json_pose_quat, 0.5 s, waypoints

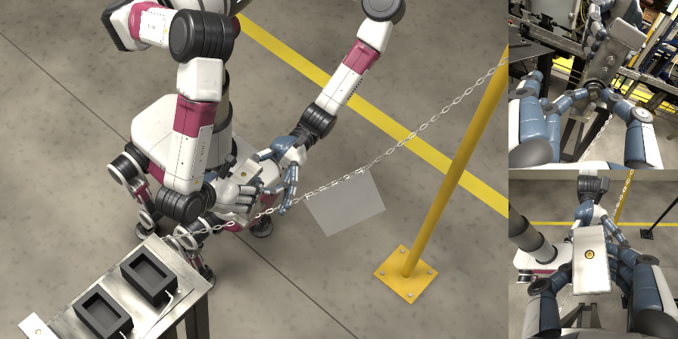R 445 -281 239, 0 80 -60, 100 6 7, 34, tips 0 -28 144, 23 24 146, 0 24 146, -23 25 146. L 446 -226 177, 9 -99 -5, -95 -10 28, 17, tips 0 20 144, 23 -80 144, 0 -15 144, -23 -79 144. Camera 1008 -914 1552, -36 43 -83, 73 68 4
{"right": {"position": [0.445, -0.281, 0.239], "rotation": [0.303, -0.604, -0.660, -0.327], "gripper": 0.034, "thumb": [0.000, -0.028, 0.144], "index": [0.023, 0.024, 0.146], "middle": [0.000, 0.024, 0.146], "ring": [-0.023, 0.025, 0.146]}, "left": {"position": [0.446, -0.226, 0.177], "rotation": [0.534, 0.599, -0.408, 0.436], "gripper": 0.017, "thumb": [0.000, 0.020, 0.144], "index": [0.023, -0.080, 0.144], "middle": [0.000, -0.015, 0.144], "ring": [-0.023, -0.079, 0.144]}}

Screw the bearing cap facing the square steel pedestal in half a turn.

{"right": {"position": [0.445, -0.281, 0.241], "rotation": [0.304, -0.607, -0.659, -0.326], "gripper": 0.019, "thumb": [0.000, 0.004, 0.131], "index": [0.023, 0.005, 0.139], "middle": [0.000, 0.011, 0.142], "ring": [-0.023, 0.004, 0.139]}, "left": {"position": [0.445, -0.226, 0.178], "rotation": [0.337, 0.408, -0.597, 0.603], "gripper": 0.003, "thumb": [0.000, 0.016, 0.142], "index": [0.023, -0.079, 0.144], "middle": [0.000, -0.010, 0.142]}}
